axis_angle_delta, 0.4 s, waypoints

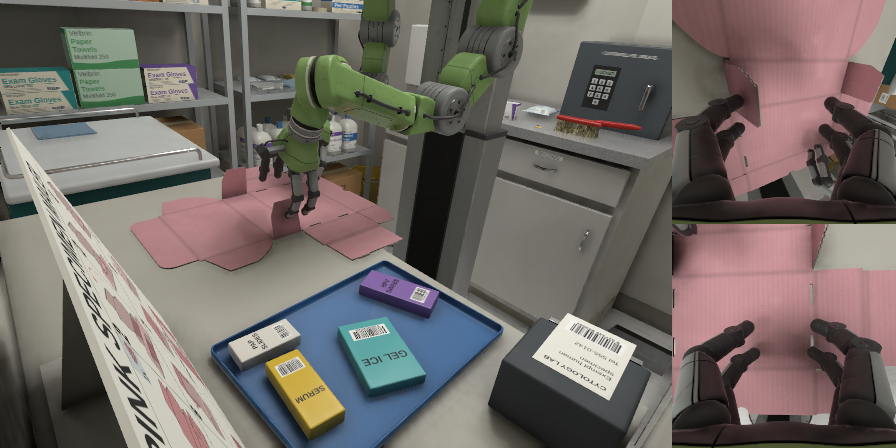R 428 -67 925, 49 3 -87, 1 -100 -3, 62, tips 18 -40 147, 18 38 147, -18 36 147, -18 -39 147. L 546 62 951, 1 -42 -91, 0 -91 42, 89, tips 18 53 147, 18 -53 147, -18 -57 146, -18 52 147. Base. Camera 968 709 1279, -59 -67 -46, -77 64 5

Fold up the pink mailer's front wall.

right position: -9.5 -1.0 -0.7; rotation: -0.71 0.69 -0.17 2.6; gripper: 4.8; thumb: 0.0 0.8 0.0; index: 0.0 -0.7 0.0; middle: 0.0 -0.5 0.0; ring: 0.0 0.7 0.0
left position: -4.4 0.3 -0.6; rotation: -0.11 0.78 -0.62 0.3; gripper: 8.9; thumb: 0.0 -0.1 0.0; index: 0.0 0.0 0.0; middle: 0.0 0.3 0.0; ring: 0.0 -0.1 0.0
base: 0.0 0.0 0.0
